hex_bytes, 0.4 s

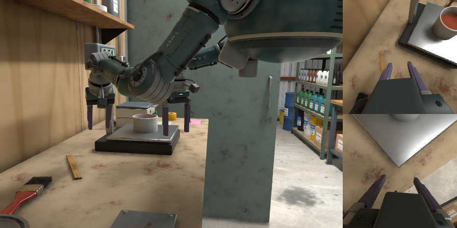R 20 223 932, 0 100 0, 80 0 60, 80. L -233 193 874, -18 86 47, 93 -1 38, 43. Camera 319, 0 18 98, 100 -1 0

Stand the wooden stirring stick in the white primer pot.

8008008008008008000004B54F690C8576FB775671
